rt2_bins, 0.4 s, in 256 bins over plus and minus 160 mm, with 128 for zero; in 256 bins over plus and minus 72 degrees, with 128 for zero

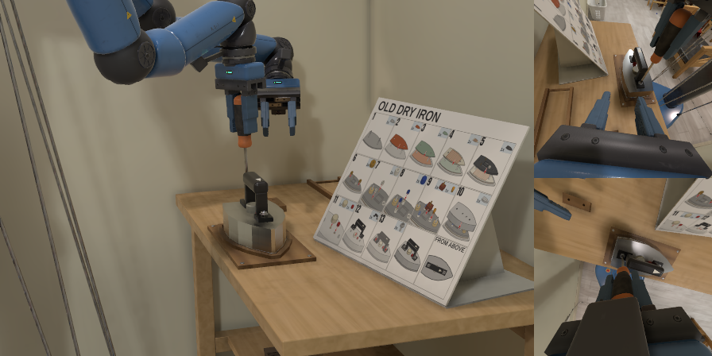R 442 111 1017, 4 -1 -100, 47 -88 2, 30. L 542 222 990, -20 -76 -62, -97 26 0, 44. Base. Camera 72 -1555 1296, 23 95 -22, 97 -25 -3

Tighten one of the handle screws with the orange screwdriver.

0 128 128 128 130 129 44 253 128 128 128 128 128 128 135 128 128 128
